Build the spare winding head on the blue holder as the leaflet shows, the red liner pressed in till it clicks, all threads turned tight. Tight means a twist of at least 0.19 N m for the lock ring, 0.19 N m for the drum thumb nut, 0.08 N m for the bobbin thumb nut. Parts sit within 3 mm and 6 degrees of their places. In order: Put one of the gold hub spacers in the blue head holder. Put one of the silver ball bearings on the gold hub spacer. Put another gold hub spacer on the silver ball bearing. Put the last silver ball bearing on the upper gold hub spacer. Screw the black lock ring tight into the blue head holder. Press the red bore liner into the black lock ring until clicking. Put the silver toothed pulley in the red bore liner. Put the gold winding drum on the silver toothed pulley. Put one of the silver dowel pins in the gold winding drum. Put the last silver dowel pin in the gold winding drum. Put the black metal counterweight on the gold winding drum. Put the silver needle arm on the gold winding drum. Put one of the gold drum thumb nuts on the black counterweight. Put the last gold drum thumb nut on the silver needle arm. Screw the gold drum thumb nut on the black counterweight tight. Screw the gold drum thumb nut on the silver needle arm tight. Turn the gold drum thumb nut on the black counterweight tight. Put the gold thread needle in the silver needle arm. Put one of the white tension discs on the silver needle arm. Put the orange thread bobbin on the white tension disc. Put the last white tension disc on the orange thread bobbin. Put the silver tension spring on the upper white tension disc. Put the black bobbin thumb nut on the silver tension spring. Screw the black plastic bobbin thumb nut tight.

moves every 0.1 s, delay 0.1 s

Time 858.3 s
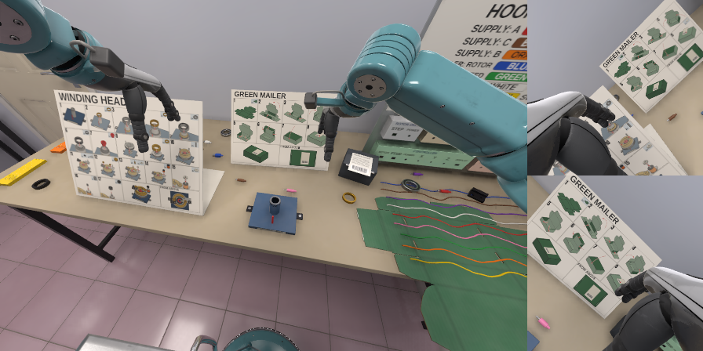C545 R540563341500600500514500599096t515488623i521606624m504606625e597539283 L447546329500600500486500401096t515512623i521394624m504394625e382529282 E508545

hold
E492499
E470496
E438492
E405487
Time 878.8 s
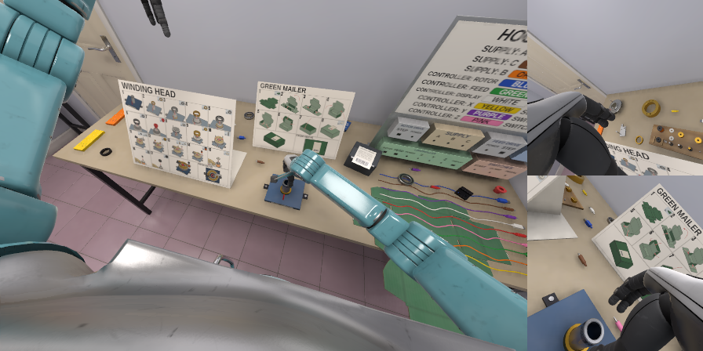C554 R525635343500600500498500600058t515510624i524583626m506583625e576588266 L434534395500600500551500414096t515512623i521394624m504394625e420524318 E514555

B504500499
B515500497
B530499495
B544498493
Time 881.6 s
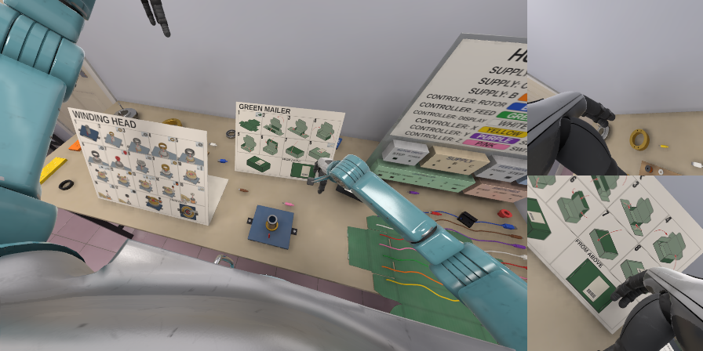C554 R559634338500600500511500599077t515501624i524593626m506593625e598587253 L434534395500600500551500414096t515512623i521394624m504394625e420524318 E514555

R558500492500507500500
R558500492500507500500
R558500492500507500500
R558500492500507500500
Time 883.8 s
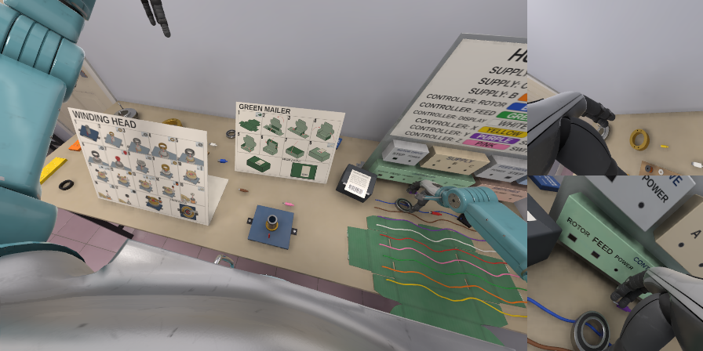C554 R643649325500600500545500589077t515501624i524593626m506593625e618576236 L434534395500600500551500414096t515512623i521394624m504394625e420524318 E514555

R501507501
R501511501
R501514501
R500515501
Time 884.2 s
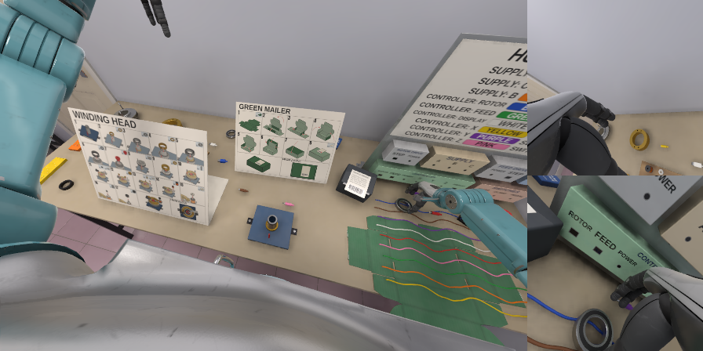C554 R644653325500600500545500589077t515501624i524593626m506593625e616578238 L434534395500600500551500414096t515512623i521394624m504394625e420524318 E514555

R500515500
R500514500
R500512500t500505500i500496500m500495500
R500509500
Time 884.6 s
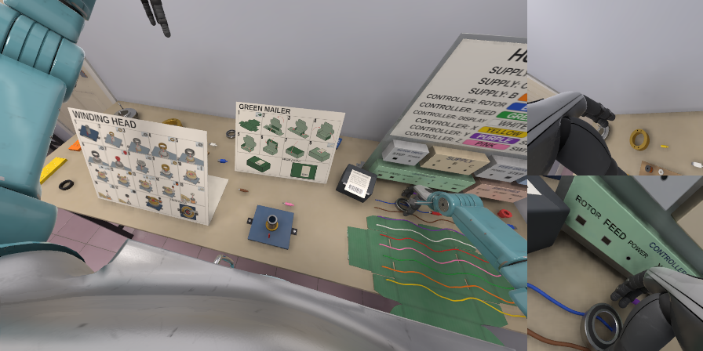C554 R644659325500600500545500589076t515501624i524592626m506592625e613580241 L434534395500600500551500414096t515512623i521394624m504394625e420524318 E514555

R500505500i500496500
Rt500503500i500499500
Rt500508500i500497500m500497500
Rt500501500i500499500m500499500
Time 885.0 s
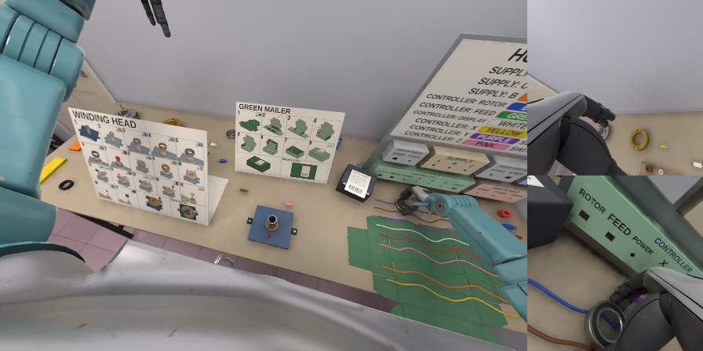C554 R644660325500600500545500589066t515507624i524588626m506588625e612580242 L434534395500600500551500414096t515512623i521394624m504394625e420524318 E514555

Rt500504500i500496500m500495500
Rt500499500i500496500m500495500
Ri500496500
Ri500495500m500495500
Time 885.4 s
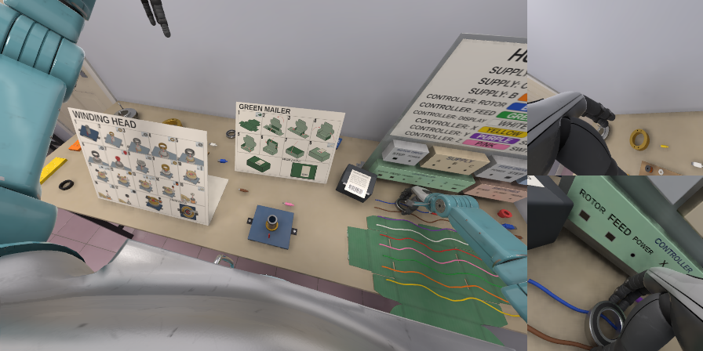C554 R644660325500600500545500589060t515509624i524584626m506583625e612580242 L434534395500600500551500414096t515512623i521394624m504394625e420524318 E514555

Rm501500500
Ri500495500
Ri500495500
Rt500503500i500499500m500499500
Rt500508500i499497500m499496500
Rt501514499i499495499m499493499
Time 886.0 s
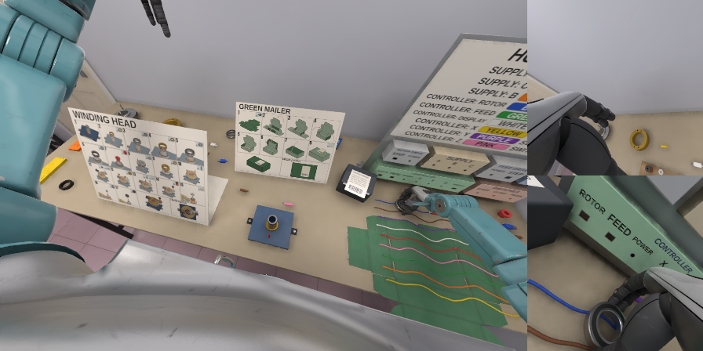C554 R644660325500600500545500589058t515508624i524580626m507583625e612580242 L434534395500600500551500414096t515512623i521394624m504394625e420524318 E514555

Rt501514499i499494499
Rt501514499i499492499m500493499
hold
Rm500493499
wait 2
R500498500
